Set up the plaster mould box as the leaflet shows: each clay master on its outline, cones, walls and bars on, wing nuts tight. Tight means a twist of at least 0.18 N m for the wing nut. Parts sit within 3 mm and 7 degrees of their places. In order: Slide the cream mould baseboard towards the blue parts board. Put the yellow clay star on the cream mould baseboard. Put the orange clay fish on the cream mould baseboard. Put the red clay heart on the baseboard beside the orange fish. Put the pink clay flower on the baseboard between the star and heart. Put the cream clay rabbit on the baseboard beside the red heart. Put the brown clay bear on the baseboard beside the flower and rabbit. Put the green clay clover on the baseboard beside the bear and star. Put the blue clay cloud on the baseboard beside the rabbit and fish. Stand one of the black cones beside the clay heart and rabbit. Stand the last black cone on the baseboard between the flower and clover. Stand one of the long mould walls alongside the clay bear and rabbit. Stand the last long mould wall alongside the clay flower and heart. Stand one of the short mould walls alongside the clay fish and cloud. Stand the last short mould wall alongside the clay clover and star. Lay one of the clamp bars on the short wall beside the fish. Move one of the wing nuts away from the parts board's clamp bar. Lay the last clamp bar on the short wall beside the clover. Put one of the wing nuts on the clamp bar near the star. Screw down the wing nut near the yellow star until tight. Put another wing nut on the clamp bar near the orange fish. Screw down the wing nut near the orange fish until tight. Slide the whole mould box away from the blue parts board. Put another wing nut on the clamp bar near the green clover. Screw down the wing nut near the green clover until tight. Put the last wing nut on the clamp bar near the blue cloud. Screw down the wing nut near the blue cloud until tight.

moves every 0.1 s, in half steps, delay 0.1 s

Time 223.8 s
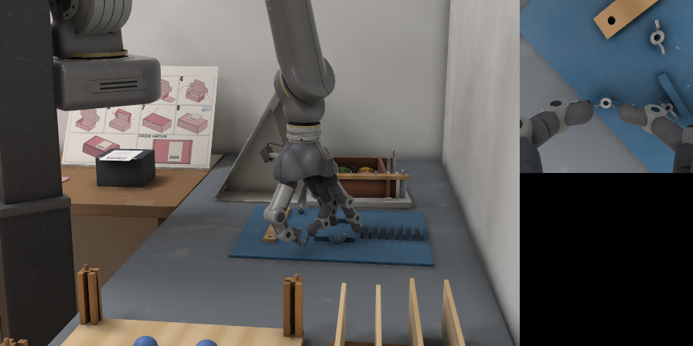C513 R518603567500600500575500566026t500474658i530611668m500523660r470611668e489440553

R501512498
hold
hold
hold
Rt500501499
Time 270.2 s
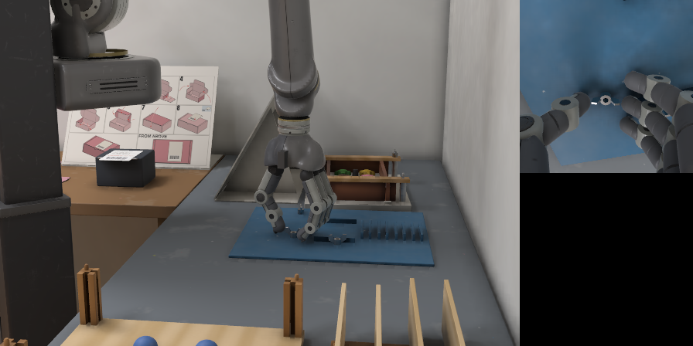C513 R515603588500600500591500459036t500469676i530529678m500528678r470529678e498437591

Rt500505500i500495500m500494500
Rt500499500i500495500m500500499r500495500
Rt500502499i500499500m500497499r500499500
Rt500504499m500496499
hold
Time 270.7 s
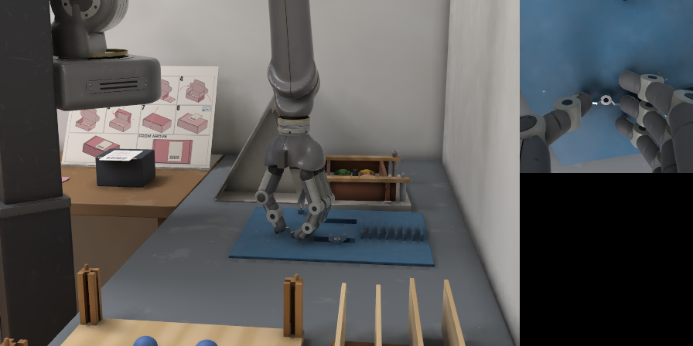C513 R515603588500600500591500459031t500471676i530522678m500526678r470523678e498436591

Rt500505499
Ri500499500m500495499r500499500
hold
hold
R502484501500498500500m500494498
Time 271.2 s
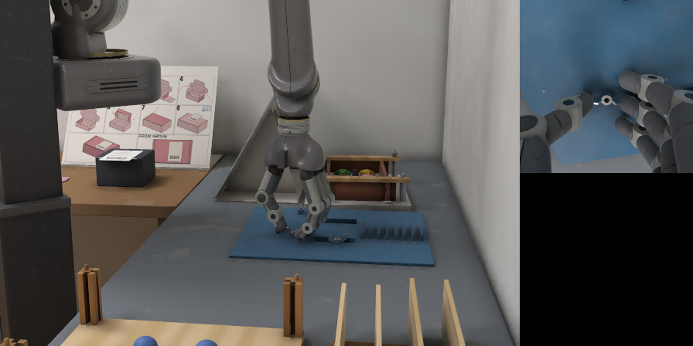C513 R515603588500600500591500459030t500473676i530522678m500526679r470523678e498436591

R509468508500494500500
R531460529500480500500
R560460549500464500500
R582466567500450500500
R593474577500442500500
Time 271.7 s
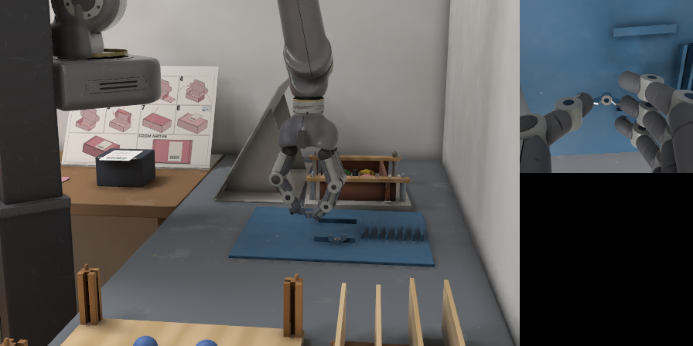C513 R527593599501600500599499484030t500473676i530522678m500526679r470522678e493431599

R596478580500440500500
R597478583500438500500
R597478583501438498500
R596480580501440498500
R596478580501440498500
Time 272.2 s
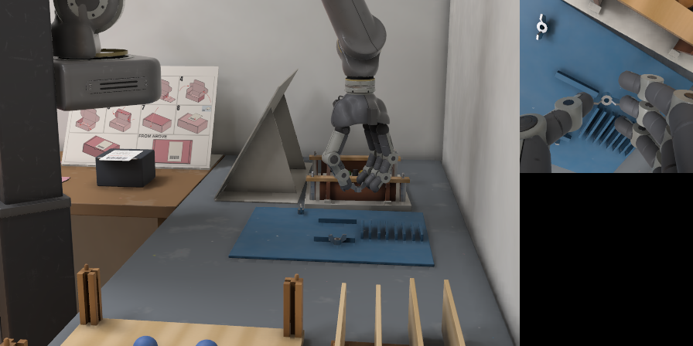C513 R554587621500600500591500542030t500473676i530522678m500526679r470522678e498438606

R596478580503442499500
R589480572503446499500
R576484563502452496500
R555488545502466496500e520532504
R532492527501480498500e513522499
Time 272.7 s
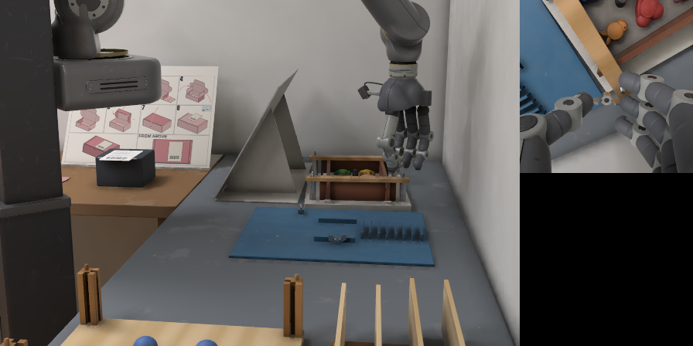C513 R576582640501600501561499579030t500473676i530522678m500526679r470522678e506450609

R515496511
hold
R500500500501500498500
hold
R498500499
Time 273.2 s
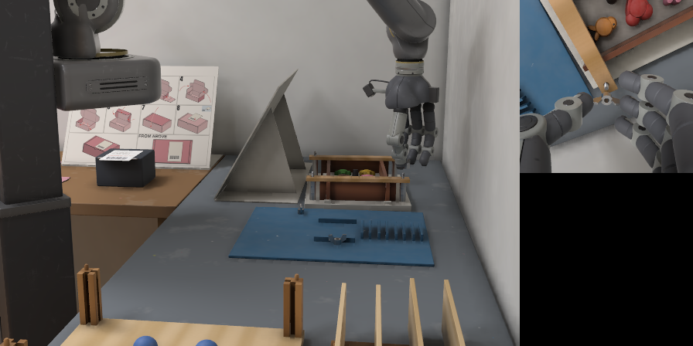C513 R578582641501600502558498582030t500473676i530522678m500526679r470522678e507451609

R494504504
R491508507
R491510505
R497508501
R500506500
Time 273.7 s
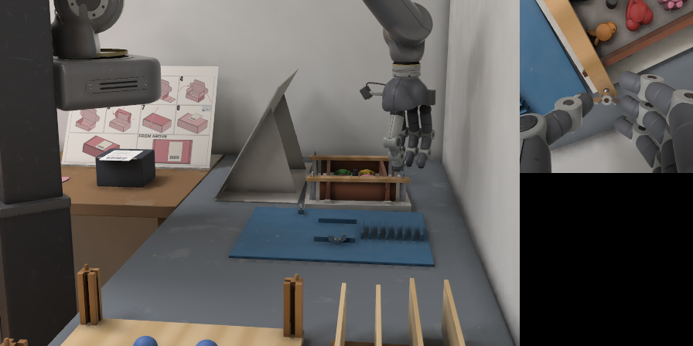C513 R577584642501600502558498581030t500473676i530522678m500526679r470522678e507451610

R500504500
R500504500
R500504500
R500504500
R500504500
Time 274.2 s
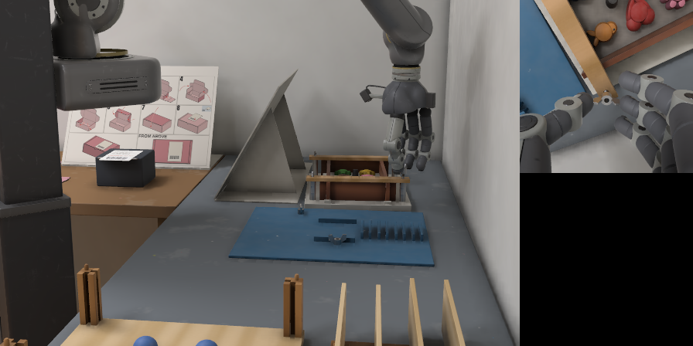C513 R577585642501600502558498581030t500473676i530522678m500526679r470522678e507452610

R500502500498500499500
hold
R498500499
hold
R500500500
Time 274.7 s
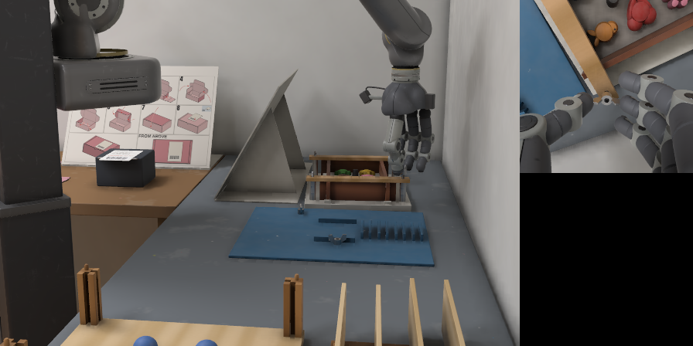C513 R577586642502600501558498581030t500473676i530522678m500526679r470522678e507452610

R500502500
R500504500
R500506500
hold
R500502500
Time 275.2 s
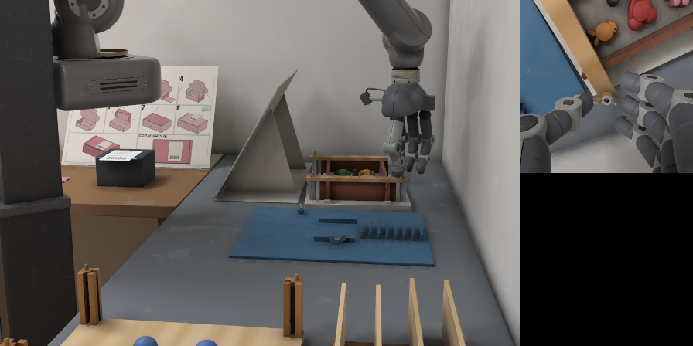C513 R577587642502600501558498581030t500473676i530522678m500526679r470522678e507453611

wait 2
Rt500502500m500497500
Rt500499500m500499500
Rt500498500i500502500m500501500r500502500
Rt500497500i500503500m500503500r500503500
Rt500496500i500505500m500504500r500505500
Rt500497500
Rt500499500i500504500m500501499r500504500
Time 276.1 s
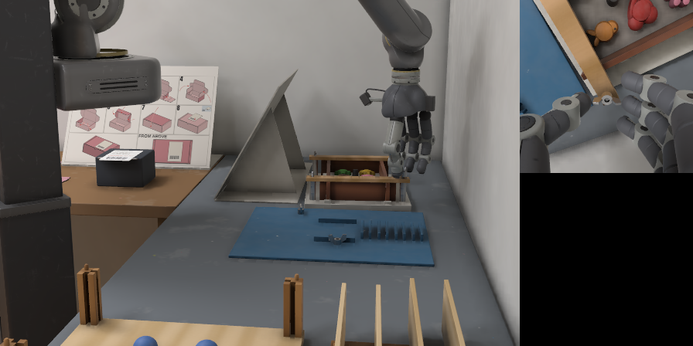C513 R577587642502600501558498581038t500469676i530526678m500530679r470526678e507453611

Rm500499499
R499500502
R501500503499500502500
R512500498
R527498488499500502500
R538496492499498502500
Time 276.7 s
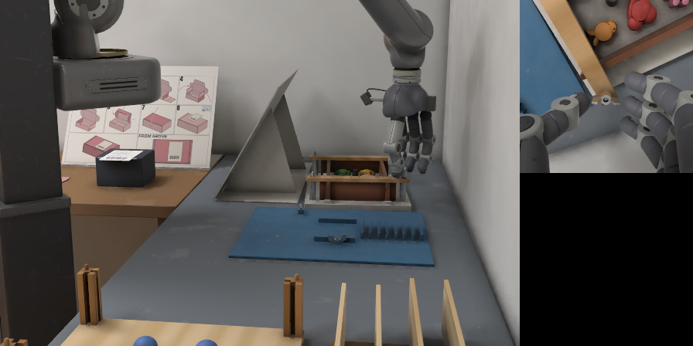C513 R579587642501600500558499581038t500469676i530529678m500530678r470529678e509455610

R540498508500494500500
R521500518500490500500
R496500516500488500500
R475500509501488498500
R464498504501490498500
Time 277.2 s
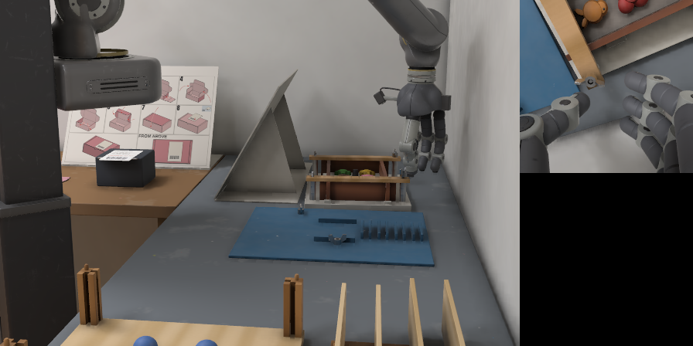C513 R583586644500600500551500586037t500469676i530529678m500530678r470529678e510458611

R463500510500490500500
R466500525500488500500
R476500536500488500500
R491500542500490500500
R508500538499490502500
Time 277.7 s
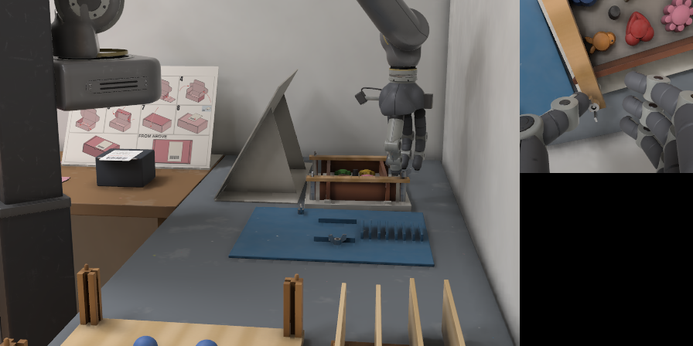C513 R575586648501600501543499590038t500468676i530529678m500530678r470529678e508454613

R522500529499490502500t500502499
R532500518500488500500
R536500502501488498500t500503499
R535500484501490498500
R526502470500490500500
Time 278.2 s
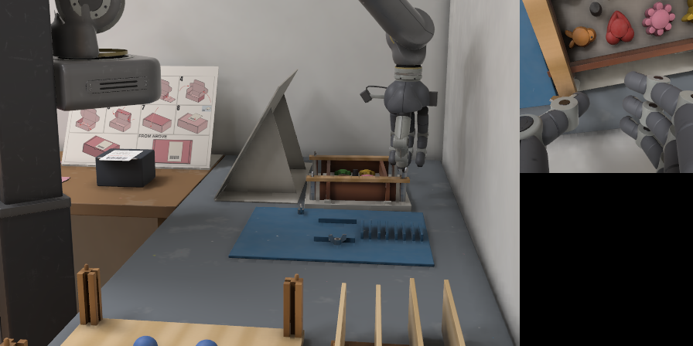C513 R582586654500600500532500595037t500469675i530529678m500530678r470529678e510461616

R509502463500488500500
R492500462500488500500
R479500467500488500500t500498501
R466500479500488500500t500497501
R460500492500490500500t500496501
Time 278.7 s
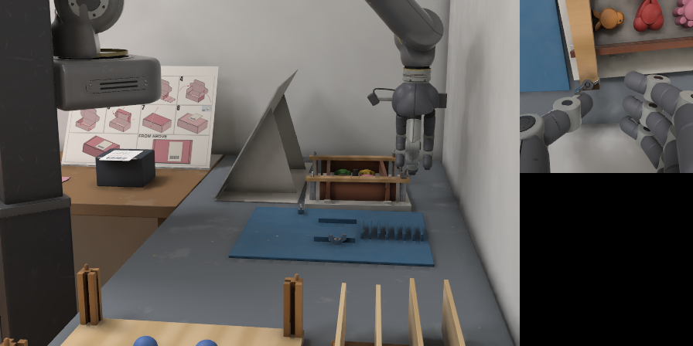C513 R581586645500600500521500598034t500472675i530529678m500530678r470529678e510457610

R457500508500490500500t500496501
R464502524500490500500
R476500536500490500500
R492500540500490500500
R509500536500488500500
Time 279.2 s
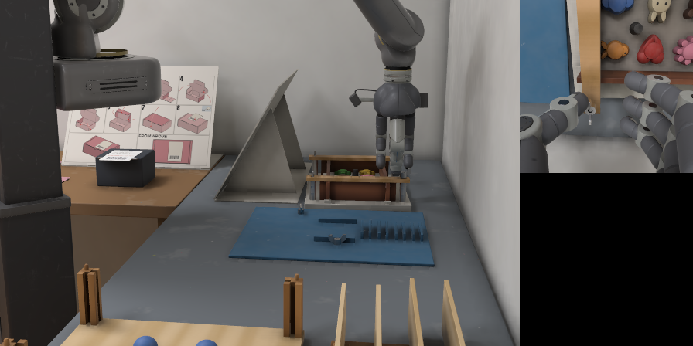C513 R573586650501600500511500599040t500466676i530529678m500530678r470529678e508453612

R522500529500488500500t500502500
R533500519500490500500t500503499
R537500500500490500500t500504499
R536500483500488500500
R524500469500488500500
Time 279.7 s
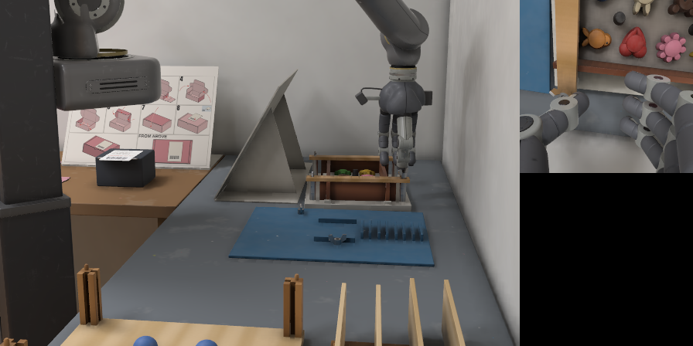C513 R579587655500600500501500600037t500469676i530529678m500530678r470529678e510460614

R510500461500488500500
R495500461501488498500
R479500463501490498500t500497501
R467500475500490500500
R458502491499490502500t500496501
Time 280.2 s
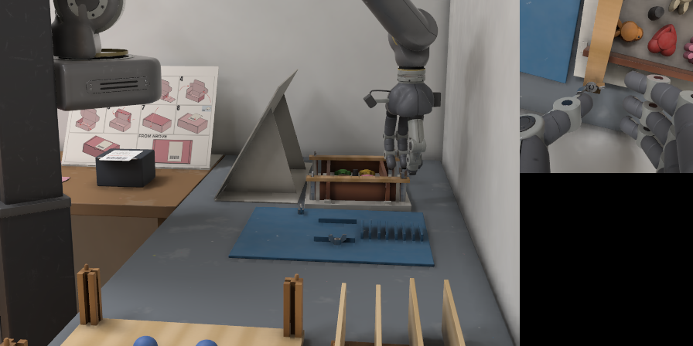C513 R580586646501600500491500600034t500472675i530529678m500530678r470529678e510457608

R457502508499490502500t500496501
R465500522500490500500
R478500532500488500500
R493500538500488500500t500501500
R509500536502490501500t500502500
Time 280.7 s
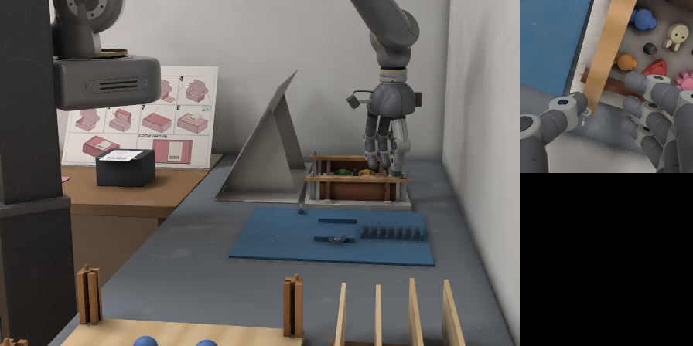C513 R570587649501600500480500598041t500465677i530529678m500530678r470529678e508452608

R522500529502490501500t500504500
R532500516500488500500t500504499
R539500501500488500500t500504499
R535500484500490500500
R527500468500488500500
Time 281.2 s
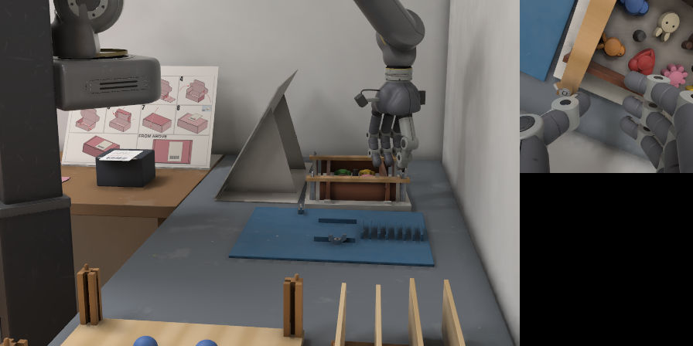C513 R577587654500600500469500595036t500470676i530529678m500530678r470529678e510459611

R510500461500488500500
R494500458501490498500t500498501
R478500465501490498500t500497501
R465502474500490500500t500496501
R461502490499490502500t500496501
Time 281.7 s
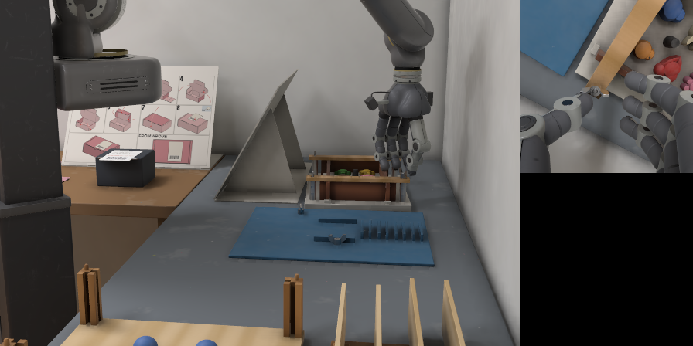C513 R576587645501600500459500591035t500471676i530529678m500530678r470529678e510455604

R458502506499488502500t500497500e491482492
R465500520500488500500
R476502531500490500500
R493502538500490500500
R508502538500490500500t500503499
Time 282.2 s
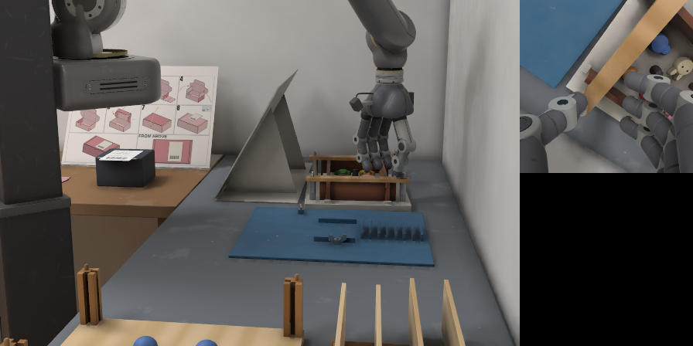C513 R568587649500600500449500586041t500465676i530529678m500530678r470529678e508453606

R522500529500488500500t500504499
R537500516500488500500t500504499
R539500499502488501500t500503500
R534502482502488501500
R525502467500488500500
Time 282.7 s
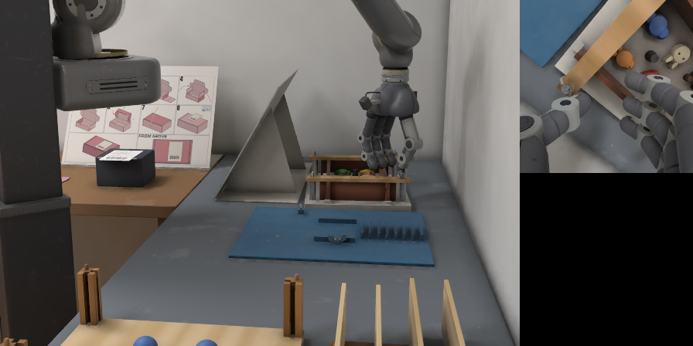C513 R574587654500600500441500581035t500471675i530529678m500530678r470529678e510458607

R513502460500490500500t500498501
R495502461501490498500t500496501
R479500463501488498500t500495502
R481496472500492500500
R499490487t500497501
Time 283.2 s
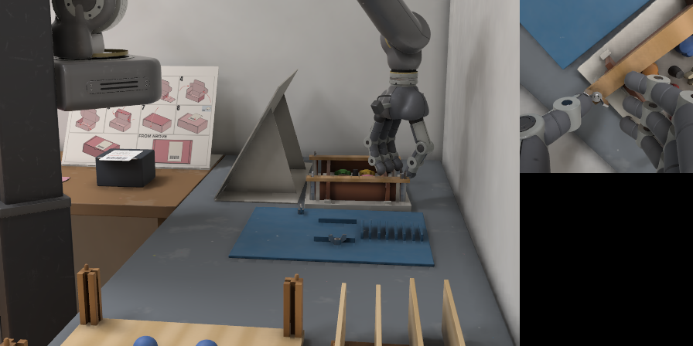C513 R575588644500600501432500574036t500470676i530529678m500530678r470529678e511457601

R510488498t500498500
Rt500500499
R502498501t500501499
hold
hold
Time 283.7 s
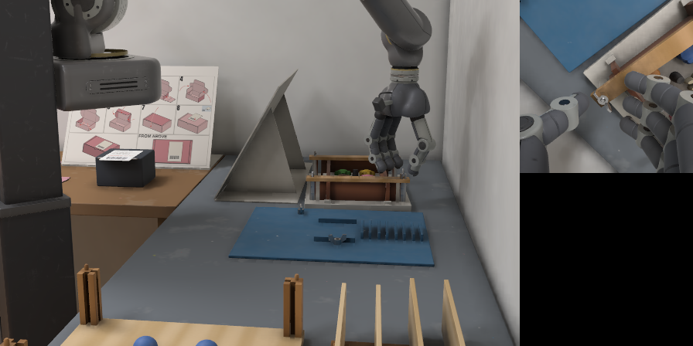C513 R576586643500600501432500573038t500468676i530529678m500530678r470529678e510456600

R504498500500484500500t500508500i500491500m500491500r500492500
R509496499500472500500t500512500i500488500m500488500r500488500
R507496499500480500500t500509500i500493500m500493500r500493500
Rt500506498i500497499m500497499r500497499
Rt500503500i500497500m500496500r500497500
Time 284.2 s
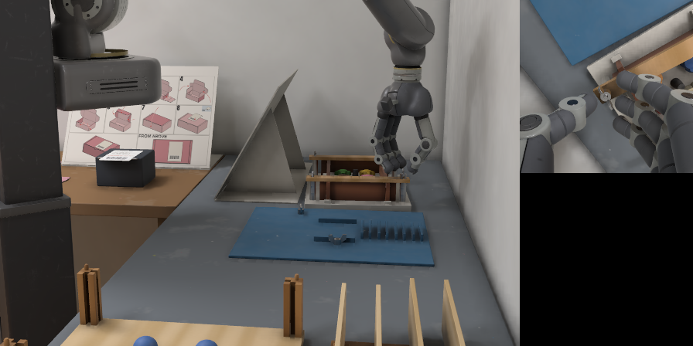C513 R577585642500600501422499563019t500478676i530519678m500520678r470520678e511457599

Rt500505498i500497499m500496499r500497499
R500502500t500512496i500493498m500493498r500493498
R500504500t500501501i500499500m500499500r500499500
R500508500t500502500i500498500m500498500r500499500
R500510500t500495502i500502501m500502501r500502501
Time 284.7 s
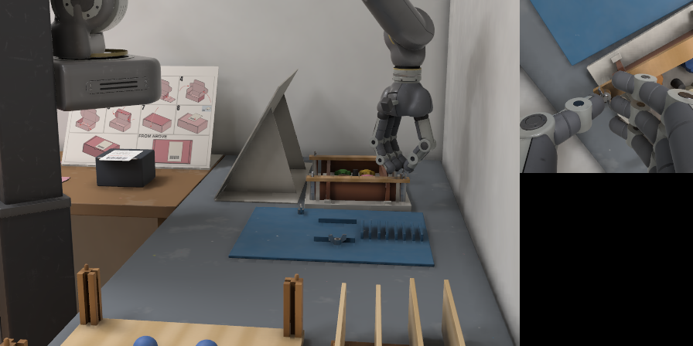C513 R577586643500600501422500563008t500484674i530515677m500516677r470516677e511457599

R500510500r500501501
R500508500500508500500
R500506500500544500500t500499501
R500502500500582500500
R499498502500600500500
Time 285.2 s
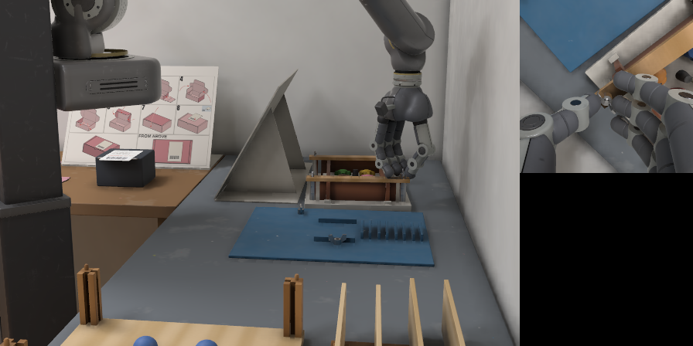C513 R577588642500600501447500585013t500481676i530516678m500517678r470517678e511457602

R500498500500606500500
R500500500500608500500
R500500500500608500500
R500500500500590500500
R500500500500562500500m500499500
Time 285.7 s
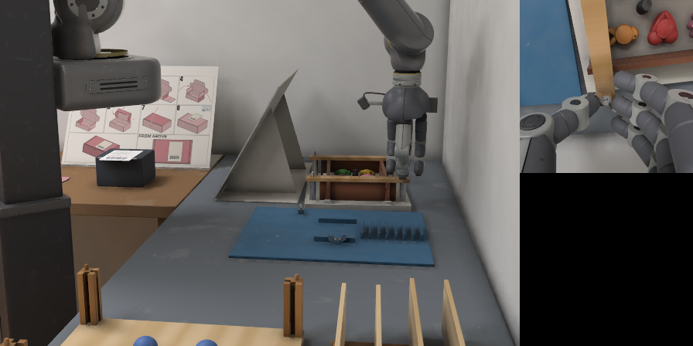C513 R577588642500600500541500591014t500480676i530516678m500517678r470517678e509455610

R500500500500546500500
R499500502500540500500
R502500501500540500500e499500508
R500500500500542500500m500498500
R500500500500542500500t500502499
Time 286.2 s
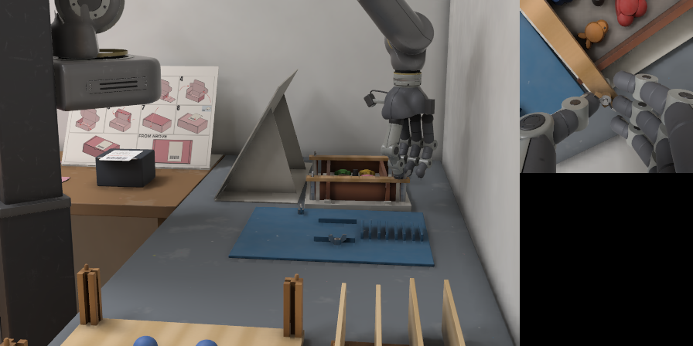C513 R577588642500600500575500566014t500480676i530516678m500518678r470517678e508454614

R499500502500540500500t500503499
R499500502500540500500
R500500500500542500500
R499500502500542500500t500504499
R499500502500542500500m500497499
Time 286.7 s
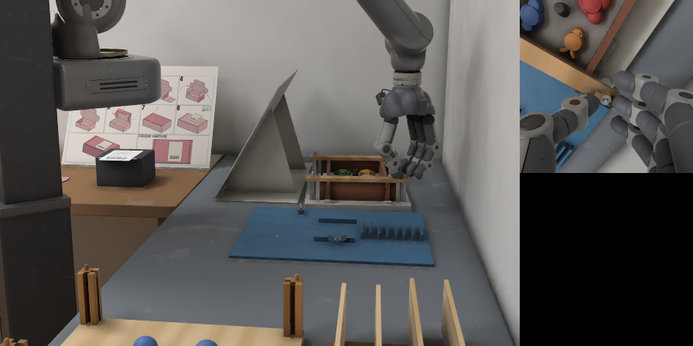C513 R577588642500600500593500536015t500479676i530516678m500518679r470517678e507454617

R502500501500532500500
hold
Rt500505498
Rt500506498
Rt500505498i500501501
R499500502500494500500
